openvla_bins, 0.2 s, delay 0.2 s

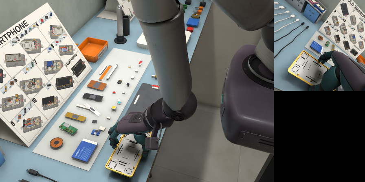R -20 160 764, -2 74 67, -93 -26 26, 74, tips 15 2 125, 23 91 125, 7 91 125, -10 42 56, -22 42 51. Camera 674, 1 -75 -66

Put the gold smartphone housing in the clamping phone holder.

138 102 157 126 128 127 159 128 128 128 128 128 128 128 128 128 128 128 128 128 128 128
